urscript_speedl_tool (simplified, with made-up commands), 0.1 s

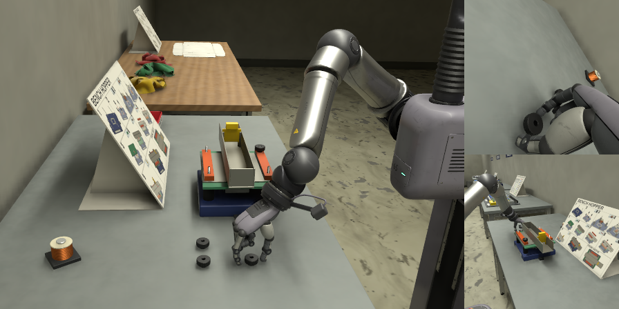R 54 510 722, 0 100 0, -93 1 -36, 22, tips 16 15 104, 13 63 105, 6 37 55, -8 35 49. Base. Camera 522, 1 38 92, 100 -4 0

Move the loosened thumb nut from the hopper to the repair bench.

speedl(in_tool([0.000, 0.000, 0.000, 0.00, 0.00, 0.00]), a=5)
rq_move(180)
set_thumb([0.000, 0.000, 0.000])
set_index([0.000, 0.000, 0.000])
set_middle([0.000, -0.001, 0.020])
set_ring([0.000, -0.004, 0.015])
set_base([0.000, 0.000, 0.00])
